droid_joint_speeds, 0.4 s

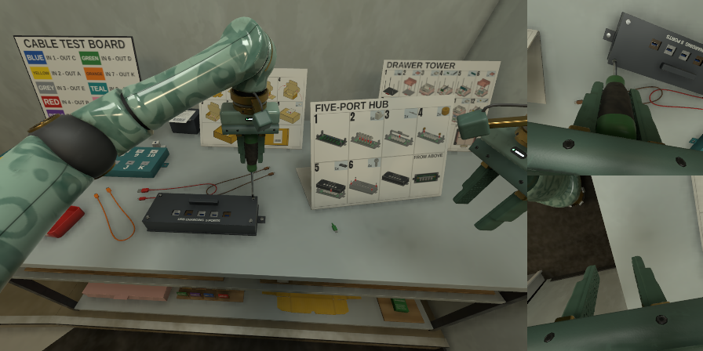R joints 125 71 -93 125 -117 129 -80, 377 -314 230, 0 -1 -100, 100 -1 0, 39. L joints 98 12 -70 77 138 -142 -55, 538 49 196, 0 2 -100, -11 99 2, 29. Torso joints 285. Base. Camera 171 4 476, 74 4 -68, 5 -100 0

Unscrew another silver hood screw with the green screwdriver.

[0.00, 0.00, 0.00, 0.00, 0.00, 0.00, 0.00, 0.64, -0.02, -0.01, 0.01, -0.02, -0.04, 0.01, -0.02, 0.83, 0.000, 0.000, 0.000, 0.000]
